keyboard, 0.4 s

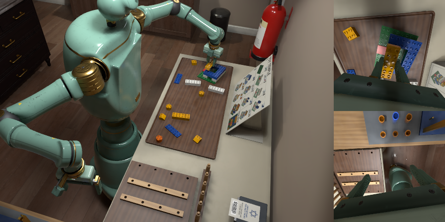R -273 865 458, 0 100 0, -99 0 11, 110. L 303 1000 1403, 0 100 1, 83 1 -55, 31. Base. Camera 1091, 2 72 70, 100 -2 0

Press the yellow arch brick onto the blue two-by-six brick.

L> d1 f6 w5 e1 x31
